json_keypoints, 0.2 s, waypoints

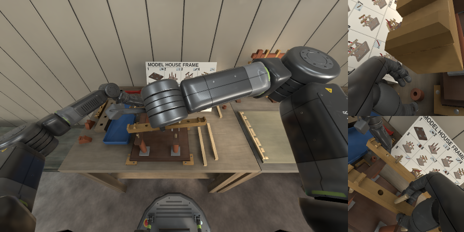R 360 43 1013, 0 -1 -100, 99 11 0, 17, tips 15 30 124, 23 62 126, 6 62 125, -10 42 56, -22 42 51. L 584 200 829, 0 0 -100, -50 86 0, 38, tips 15 -20 125, 24 -73 126, 7 -73 126, -10 -41 66, -21 -39 60. Base. Head 0 45. Camera 107 2 1350, 66 0 -75, 0 -100 0
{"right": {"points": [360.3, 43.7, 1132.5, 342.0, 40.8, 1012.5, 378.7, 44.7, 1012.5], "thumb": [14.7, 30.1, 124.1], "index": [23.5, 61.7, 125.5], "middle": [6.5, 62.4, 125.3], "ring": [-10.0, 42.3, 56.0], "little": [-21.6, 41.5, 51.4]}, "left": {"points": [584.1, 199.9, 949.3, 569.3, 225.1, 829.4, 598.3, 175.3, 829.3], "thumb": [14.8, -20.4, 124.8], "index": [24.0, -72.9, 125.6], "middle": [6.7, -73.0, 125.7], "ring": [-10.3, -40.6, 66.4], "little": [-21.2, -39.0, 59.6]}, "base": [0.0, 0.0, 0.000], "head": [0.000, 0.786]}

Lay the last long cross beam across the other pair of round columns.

{"right": {"points": [351.2, 81.8, 1125.4, 340.8, 81.5, 1005.3, 362.8, 81.8, 1005.4], "thumb": [17.2, 46.3, 119.0], "index": [22.7, 53.3, 123.3], "middle": [6.0, 54.4, 122.1], "ring": [-10.1, 42.6, 55.7], "little": [-21.0, 41.0, 51.8]}, "left": {"points": [583.7, 199.9, 949.3, 568.9, 225.2, 829.4, 597.9, 175.4, 829.2], "thumb": [14.9, -20.3, 124.8], "index": [23.9, -73.0, 125.6], "ring": [-10.4, -40.7, 65.8], "little": [-21.3, -39.4, 59.3]}, "head": [-0.001, 0.783]}
